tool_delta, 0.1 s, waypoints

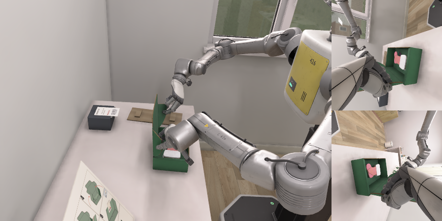R 35 651 1040, -63 75 -21, 32 0 -95, 0, tips 17 42 133, 25 55 134, 8 60 135, -11 46 60. L 16 652 790, -59 75 30, -45 0 -89, 0, tips 17 -43 133, 24 -56 134, 7 -62 135, -11 -65 131. Base. Camera 1598, 3 53 85, 100 -6 0

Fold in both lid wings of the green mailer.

R503503500507500507500t502523490i498490496m498487494r500500500 L502498498493501492500t502477489i498513494m499509495r500503499 B500500499
